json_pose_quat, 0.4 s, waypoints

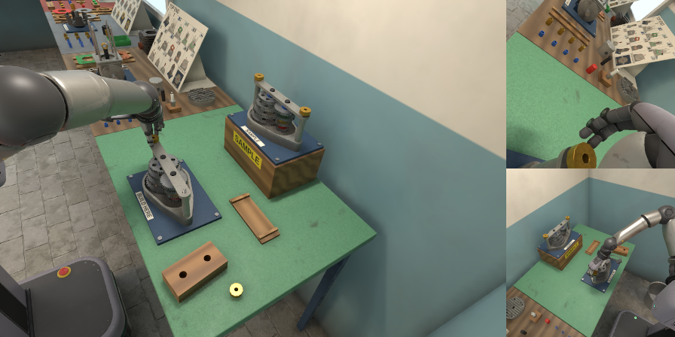R 458 -13 141, 0 0 -100, 44 90 0, 36, tips 12 15 104, 20 63 106, 5 63 105, -8 34 55. Base. Camera 300 -685 636, 46 59 -67, 84 -54 10
{"arm": {"position": [0.458, -0.013, 0.141], "rotation": [0.001, -0.226, -0.974, 0.002], "gripper": 0.036, "thumb": [0.012, 0.015, 0.104], "index": [0.020, 0.063, 0.106], "middle": [0.005, 0.063, 0.105], "ring": [-0.008, 0.034, 0.055]}, "base": [0.000, 0.000, 0.000]}

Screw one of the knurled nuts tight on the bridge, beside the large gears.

{"arm": {"position": [0.459, -0.016, 0.141], "rotation": [0.003, 0.220, -0.975, 0.002], "thumb": [0.013, 0.015, 0.104], "index": [0.020, 0.064, 0.106], "middle": [0.005, 0.064, 0.105]}}
